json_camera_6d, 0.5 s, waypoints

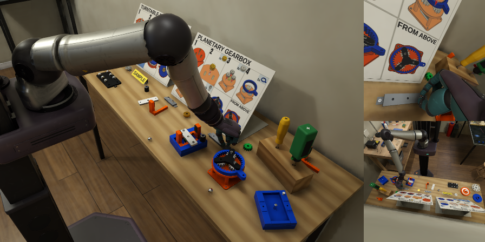R 164 81 1052, -1 77 64, 100 -5 8, 0, tips 15 36 124, 17 57 125, 7 44 68, -10 41 60, -22 41 55. Base. Camera 762, 0 -77 -64
{"arm": {"position": [0.164, 0.081, 1.052], "rotation": [-0.094, -0.639, 0.764, 0.996, -0.053, 0.077], "gripper": 0.000, "thumb": [0.015, 0.036, 0.124], "index": [0.017, 0.057, 0.125], "middle": [0.007, 0.044, 0.068], "ring": [-0.010, 0.041, 0.060], "little": [-0.022, 0.041, 0.055]}, "base": [0.000, 0.000, 0.000]}

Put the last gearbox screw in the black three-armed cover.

{"arm": {"position": [0.157, 0.033, 0.980], "rotation": [-0.093, -0.639, 0.764, 0.996, -0.053, 0.077], "gripper": 0.000, "thumb": [0.015, 0.039, 0.123], "index": [0.017, 0.054, 0.124], "middle": [0.007, 0.044, 0.068], "ring": [-0.010, 0.040, 0.061], "little": [-0.021, 0.040, 0.055]}, "base": [0.000, 0.000, 0.000]}
